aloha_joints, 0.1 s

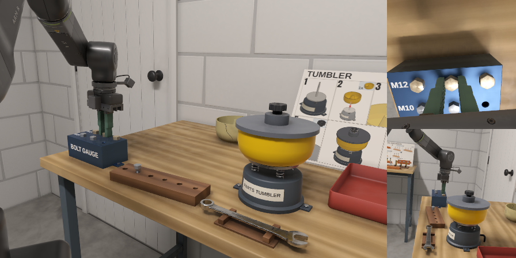R joints 18 53 66 3 59 41, 624 -237 80, 4 3 -100, -86 -50 -5, 18. Torso joints 464. Base. Camera -278 -151 318, 89 -37 -25, -38 -93 1
[0.307, 0.919, 1.155, 0.051, 1.036, 0.714, 0.16, 0.464, 0.000, 0.000, 0.000]

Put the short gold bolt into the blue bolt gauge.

[0.309, 0.921, 1.152, 0.052, 1.040, 0.711, 0.28, 0.464, 0.000, 0.000, 0.000]
